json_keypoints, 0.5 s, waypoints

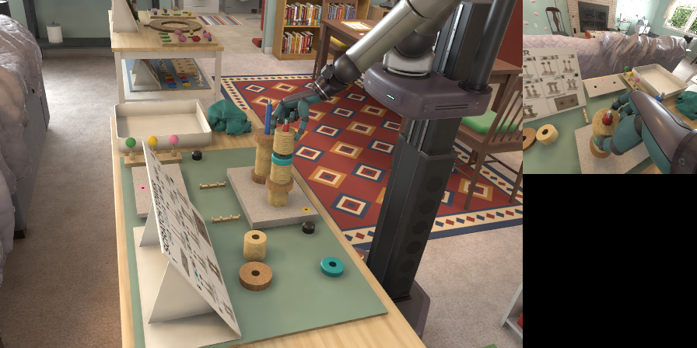R 452 71 265, 32 34 -88, 74 -67 0, 34, tips 16 13 125, 15 80 125, 7 45 63, -10 43 56, -22 42 51. Base. Camera 881 1063 773, -30 -81 -51, -95 31 8
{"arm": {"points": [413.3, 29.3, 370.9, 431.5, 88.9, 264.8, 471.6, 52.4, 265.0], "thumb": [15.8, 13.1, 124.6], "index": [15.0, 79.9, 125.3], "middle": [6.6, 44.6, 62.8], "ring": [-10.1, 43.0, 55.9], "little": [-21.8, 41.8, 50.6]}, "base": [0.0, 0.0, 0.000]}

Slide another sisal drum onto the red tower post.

{"arm": {"points": [413.1, 29.4, 356.2, 437.0, 83.9, 250.3, 465.7, 57.8, 250.4], "thumb": [16.6, 27.1, 123.3], "index": [16.2, 66.9, 123.5], "middle": [6.6, 44.7, 62.8], "ring": [-10.2, 43.2, 55.8], "little": [-21.4, 41.9, 50.5]}, "base": [-0.1, 0.0, 0.000]}
